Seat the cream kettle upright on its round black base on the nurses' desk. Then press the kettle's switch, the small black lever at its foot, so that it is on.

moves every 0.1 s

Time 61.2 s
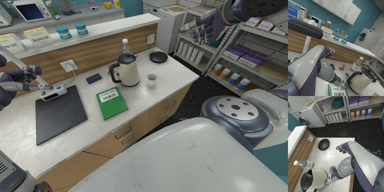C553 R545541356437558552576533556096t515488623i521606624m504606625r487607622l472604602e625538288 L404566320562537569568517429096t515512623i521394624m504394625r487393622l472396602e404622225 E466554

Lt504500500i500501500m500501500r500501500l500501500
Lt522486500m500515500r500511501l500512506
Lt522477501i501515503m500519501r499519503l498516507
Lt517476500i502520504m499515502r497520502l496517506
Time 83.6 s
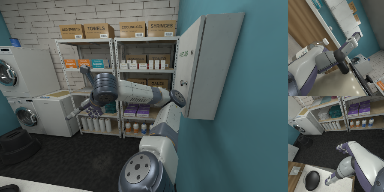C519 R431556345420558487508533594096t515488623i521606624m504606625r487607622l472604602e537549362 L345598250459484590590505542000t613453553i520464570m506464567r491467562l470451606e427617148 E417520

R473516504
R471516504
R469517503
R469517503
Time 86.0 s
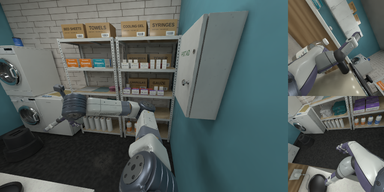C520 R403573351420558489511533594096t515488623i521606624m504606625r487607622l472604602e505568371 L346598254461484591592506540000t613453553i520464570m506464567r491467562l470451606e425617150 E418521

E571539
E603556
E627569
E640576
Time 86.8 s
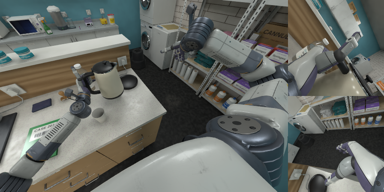C549 R537563384442558557581533549096t515488623i521606624m504606625r487607622l472604602e615558314 L426588370548484586587506452000t613453553i520464570m506464567r491467562l470451606e391607243 E471549

hold
hold
hold
hold
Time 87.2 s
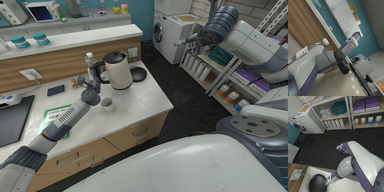C552 R554562379449558563586533539096t515488623i521606624m504606625r487607622l472604602e623557302 L441587378558484580582506442000t613453553i520464570m506464567r491467562l470451606e393606256 E477553

hold
hold
hold
B500493500
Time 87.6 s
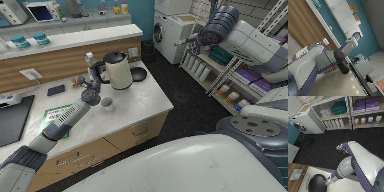C552 R554562379449558563586533539096t515488623i521606624m504606625r487607622l472604602e623557302 L441587378558484580582505442000t613453553i520464570m506464567r491467562l470451606e393606256 E477553

B500480500
B500465500
B500453500
B500446500
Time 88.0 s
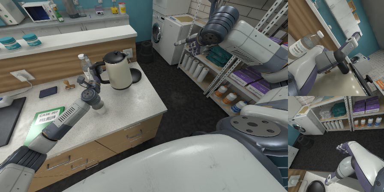C552 R554562379449558563586533539096t515488623i521606624m504606625r487607622l472604602e621557301 L441587378558485580581506442000t613453553i520464570m506464567r491467562l470451606e390606255 E477553

B500445500
B500450501
B500461501
B500475500
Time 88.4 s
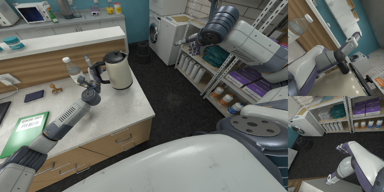C552 R553563379449558563586533539096t515488623i521606624m504606625r487607622l472604602e621557301 L441587377558485580582506442000t613453553i520464570m506464567r491467562l470451606e390606255 E477553

B500491500
hold
hold
hold
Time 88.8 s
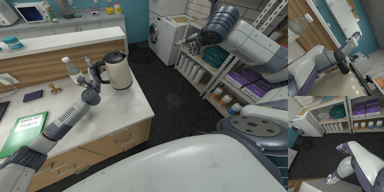C552 R554562379449558563586533539096t515488623i521606624m504606625r487607622l472604602e624557302 L441587378557484580582505443000t613453553i520464570m506464567r491467562l470451606e394606256 E477553

hold
hold
hold
hold
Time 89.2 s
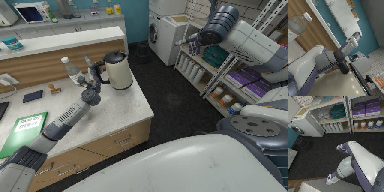C552 R554562379449558563586533539096t515488623i521606624m504606625r487607622l472604602e623557302 L441587378558485580582506442000t613453553i520464570m506464567r491467562l470451606e392606256 E477553

hold
hold
hold
L501497500500497497500
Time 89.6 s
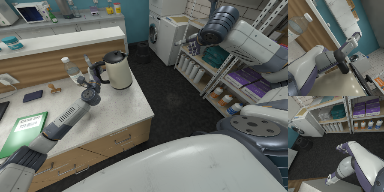C552 R554562379449558563586533539096t515488623i521606624m504606625r487607622l472604602e623557302 L441587378557484580582506443000t613453553i520464570m506464567r491467562l470451606e393606256 E477553

L499498501500495497500
L499498502499493497500
L498498504499491498500
L499498505500489498500
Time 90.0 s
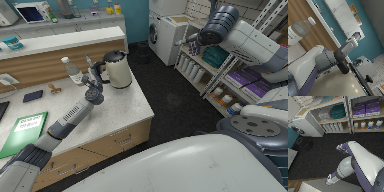C552 R554562379449558563586533539096t515488623i521606624m504606625r487607622l472604602e623557302 L440588380548485586588506452000t613453553i520464570m506464567r491467562l470451606e396608258 E477553

L499499506500488498500
L499500506500486497500
L499499506500485497500
L500500507500485497500
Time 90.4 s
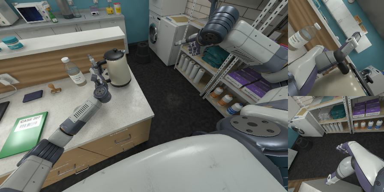C552 R554562379449558563586533539096t515488623i521606624m504606625r487607622l472604602e623557302 L438589383530486594595506470000t613453553i520464570m506464567r491467562l470451606e403611262 E477553

L500500509500485498500
L501502509500485498500
L501502508501485498500
L502503507501486498500
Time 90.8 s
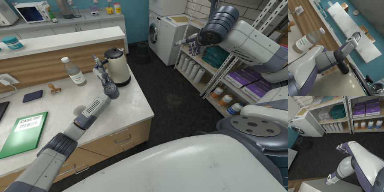C552 R554562379449558563586533539096t515488623i521606624m504606625r487607622l472604602e623557302 L437591387510486599599507491000t613453553i520464570m506464567r491467562l470451606e414612269 E477553

L502503506501488498500
L502502506501490497500
L502501505501491497500
L502500504501493497500
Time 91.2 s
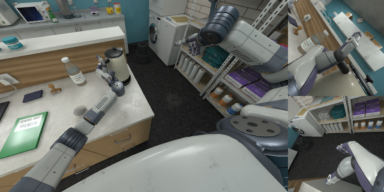C552 R554562379449558563586533539096t515488623i521606624m504606625r487607622l472604602e623557302 L438594390496487599600507505000t613453553i520464570m506464567r491467562l470451606e424611274 E477553

L502500502501495498500
L501498500502497498500
hold
hold
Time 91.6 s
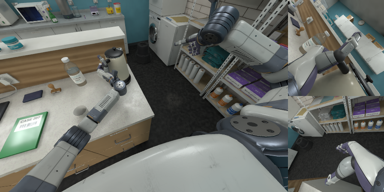C552 R554562379449558563586533539096t515488623i521606624m504606625r487607622l472604602e623557302 L438595391492487599599508509000t613453553i520464570m506464567r491467562l470451606e427611276 E477553

L501496498502500498500
hold
hold
L499499499503500497500
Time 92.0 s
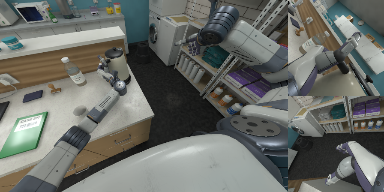C552 R554562379449558563586533539096t515488623i521606624m504606625r487607622l472604602e623557302 L438595391492486599599508509000t613453553i520464570m506464567r491467562l470451606e427611276 E477553

L498502499
L498503499503500498500
L499503498
L499503498
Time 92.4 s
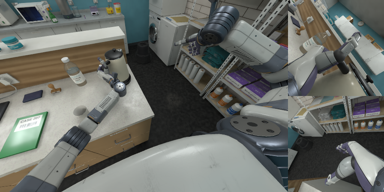C552 R554562379449558563586533539096t515488623i521606624m504606625r487607622l472604602e623557302 L437597391492485599599508509000t613453553i520464570m506464567r491467562l470451606e427611275 E477553

L500503498e499499501
L501502499
L501501499
L501501499501500498500
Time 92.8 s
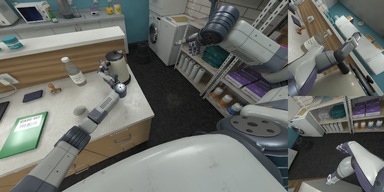C552 R554562379449558563586533539096t515488623i521606624m504606625r487607622l472604602e623557302 L437600391492485599599508509000t613453553i520464570m506464567r491467562l470451606e427611275 E477553

L501500499500500499500
L501500499
L501501499500500499500
L500501499m499496497r498496497l499500500
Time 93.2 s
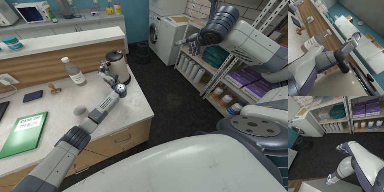C552 R554562379449558563586533539096t515488623i521606624m504606625r487607622l472604602e623557302 L437600391493486599599510509000t613453553i520463569m506464567r492466562l470451606e427611276 E477553

Lm498495498
Lr497496497
L500500499501500498500
Lm499497495r499497495
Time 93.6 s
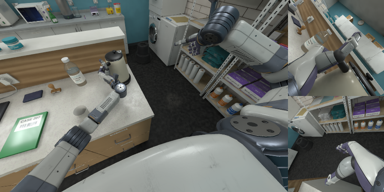C552 R554562379449558563586533539096t515488623i521606624m504606625r487607622l472604602e623557302 L437600391493487599599509509000t613453553i520463569m505461568r489465563l469451606e427611276 E477553

Li500502505m500499509r500500510l499486503
Li501501506m501498511r500499511l499484504
Li502497511m501497511r500498511l500484503
L499501499i502496511m501496511r500496511l499487501
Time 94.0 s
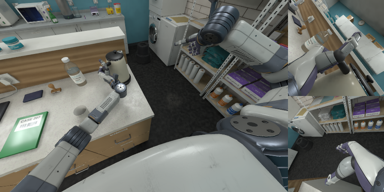C552 R554562379449558563586533539096t515488623i521606624m504606625r487607622l472604602e623557302 L437600391492486599599508509000t613453553i521464576m505460578r489465573l468435609e427611276 E477553

Li501495511m500495511r500496511l499491500
Li500495510m500494511r500495511
L500502500499500502500i499500505m500497508r500494510
Li499503503m500499506r500496509
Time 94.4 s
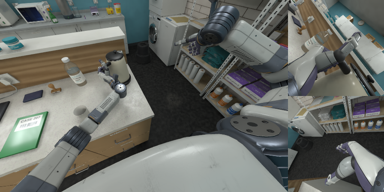C552 R554562379449558563586533539096t515488623i521606624m504606625r487607622l472604602e623557302 L437601391492486599599509509000t613453553i522459589m505454592r489459587l467427609e427611276 E477553

Li499504502m500500505r500497507
Li499503503m500500505r500499506
Li499501504m500500505r500499506
Li500500505m500500505r500499505
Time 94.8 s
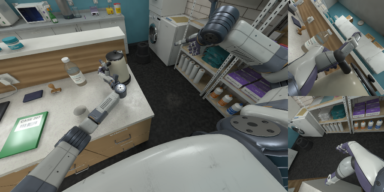C552 R554562379449558563586533539096t515488623i521606624m504606625r487607622l472604602e623557302 L437601391492486599599510509000t613453553i520463594m505454599r489456597l466427609e427611276 E477553

Li500499505m500500505r499499505
L499500499i500499505m500499505r499498505
L493500496i500499505m499499505r499498505
L486500491i500499505m500498506r500498505
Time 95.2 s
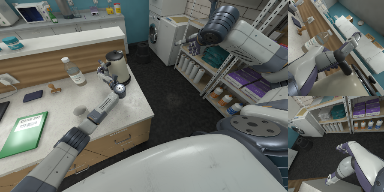C552 R554562379449558563586533539096t515488623i521606624m504606625r487607622l472604602e623557302 L436601391492486599599510509000t613453553i520462600m505453605r488454603l466427609e426612275 E477553

L482499484i500499505m500498505r500498505
L482499476i500498505m500498505r500498505
L482500468i500498505m500498505r500498505e473510474
L483499464i500498505m500498505r500497505
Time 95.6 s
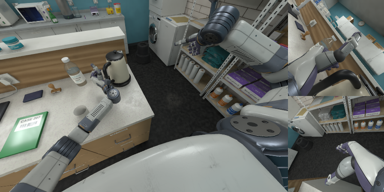C552 R554562379449558563586533539096t515488623i521606624m504606625r487607622l472604602e623557302 L427601380493487599599510509000t613453553i520459607m505450613r488451610l467426609e417616267 E477553

L487495465i500498505m500497505r500497505
L493491469i500497505m499497505r500497505
L496490474i500497505m499497505r500496504
L498492480i500496504m500497504r500496504
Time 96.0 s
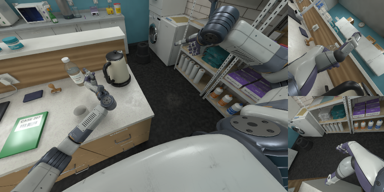C552 R554562379449558563586533539096t515488623i521606624m504606625r487607622l472604602e623557302 L424597367493487599599510509000t613453553i520456614m504446620r488447617l467426609e409619257 E477553

L499496489i500496504m500496504r499496504
Li500496504m500496504r499496504
Li500497504m500497504
L500500500i500497503
Li500496503r500499501
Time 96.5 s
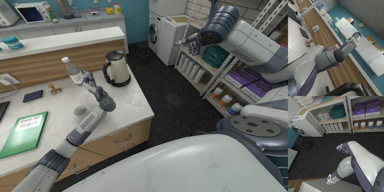C552 R554562379449558563586533539096t515488623i521606624m504606625r487607622l472604602e623557302 L424597365493487599599510509000t613453553i521450620m504442625r487442621l467426609e408619255 E477553

Lt499497500i500492504m500499500
Lt494486506i502473505m499484504r500494502l500499500
Lt478465514i504443498m499453505r498475503l498491499
Lt455451518i505425481m500428492r497447498l497478495
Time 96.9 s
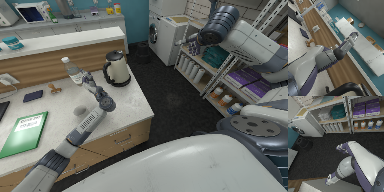C552 R554562379449558563586533539096t515488623i521606624m504606625r487607622l472604602e623557302 L424597365493486599599510509002t607439559i522420626m503423631r487433624l466424609e408619255 E477553

Lt452458514i504438472m501426473r496433484l495463486
Lt461475508i502470481r497441472l496462479
Lt481491503i501491492r499470480l498477484
Lt494498502i499503503m500496496
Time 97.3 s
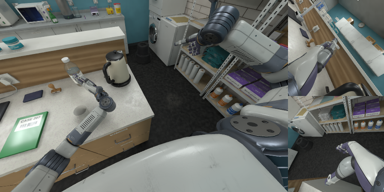C552 R554562379449558563586533539096t515488623i521606624m504606625r487607622l472604602e623557302 L424597365492486599599510509027t558397574i526361602m504350605r483360602l461382590e408619255 E477553

Lt501508507i494521517m499521514r500506505l500499499
Lt496521513i490553526m499568520r502547519l501517510
Lt486535512i493578519m501598488r505589499l509560511
Lt473543503i497567506m503578458r507587461l515577482
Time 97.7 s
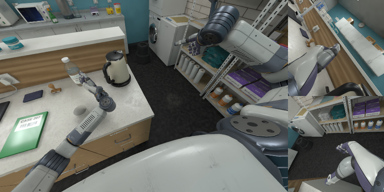C552 R554562379449558563586533539096t515488623i521606624m504606625r487607622l472604602e623557302 L424597365493486599599510509000t552416587i517411628m504419623r484410619l464404602e408619255 E477553

Lt472538494m503538452r506550451l513557463
Lt479525495i501514497l509521462
Lt488513497i500502500r500502492l504502482
Lt495503497i500502500r500500494l501500494
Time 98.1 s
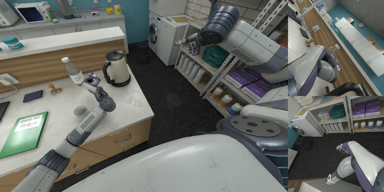C552 R554562379449558563586533539096t515488623i521606624m504606625r487607622l472604602e623557302 L424597365492486599599510509000t523454583i517449626m507456575r490460571l477461562e408619255 E477553

L498497504498502502500t498502498i500503499l501500498e494494503
L496493511497504505500t499501498l500500499e488489505
L493489518495507508500
L492489521494509510500
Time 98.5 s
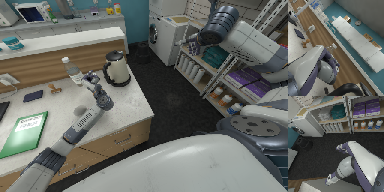C552 R554562379449558563586533539096t515488623i521606624m504606625r487607622l472604602e623557302 L423595369499490599599516503000t521456580i517452625m507457575r490460566l478461560e404616256 E477553

L490488522493511511500
L491490522493512512500
L491491520493513513500
L493494517493514513500
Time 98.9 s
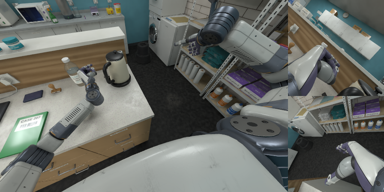C552 R554562379449558563586533539096t515488623i521606624m504606625r487607622l472604602e623557302 L420591379516501599593532485000t521456580i517452625m507457575r490460566l478461560e395608258 E477553

L493496514493514513500
L494498512494513513500
L495500510494513513500
L496503509494514513500
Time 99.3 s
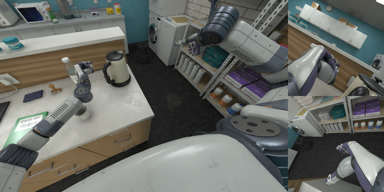C552 R554562379449558563586533539096t515488623i521606624m504606625r487607622l472604602e623557302 L419590384533514593581546464000t521456580i517452625m507457575r490460566l478461560e387600257 E477553

L496504508495514513500
L497506508495513513500
L498506507495513514500
L499507506495513514500
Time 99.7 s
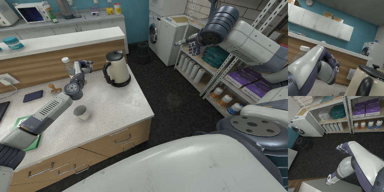C552 R554562379449558563586533539096t515488623i521606624m504606625r487607622l472604602e623557302 L418592387545526586565556449000t521456580i517452625m507457575r490460566l478461560e382593257 E477553

L499508506495512514500
L499509507495512514500
L500511507495512515500
L501512506495511515500
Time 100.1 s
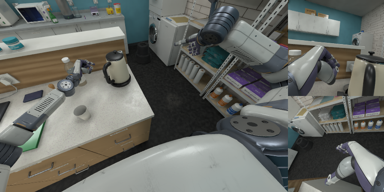C552 R554562379449558563586533539096t515488623i521606624m504606625r487607622l472604602e623557302 L418597389553544573539564434000t521456580i517452625m507457575r490460566l478461560e382591259 E477553

L501514506495511515500
L502515507495510516500
L503517508495509516500
L503516510494508517500
